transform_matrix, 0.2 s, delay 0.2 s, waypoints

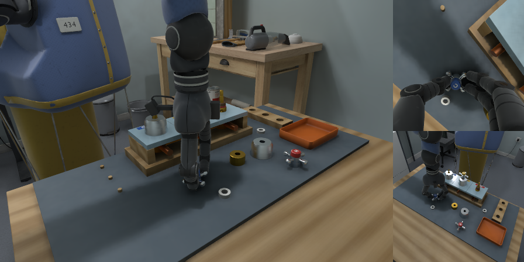R 693 -213 856, -1 0 -100, -39 92 0, 30, tips 0 -27 176, 15 26 178, -15 26 178. Camera 941 -592 1165, -48 76 -43, 85 52 -3
matrix: -0.921 -0.390 -0.006 0.693 -0.390 0.921 -0.001 -0.213 0.006 0.001 -1.000 0.856; gripper: 0.030; thumb: 0.000 -0.027 0.176; index: 0.015 0.026 0.178; middle: -0.015 0.026 0.178

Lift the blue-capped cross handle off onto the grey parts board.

matrix: -0.922 -0.387 -0.004 0.693 -0.387 0.922 0.001 -0.213 0.003 0.003 -1.000 0.856; gripper: 0.035; thumb: 0.000 -0.030 0.176; index: 0.015 0.029 0.178; middle: -0.015 0.029 0.178
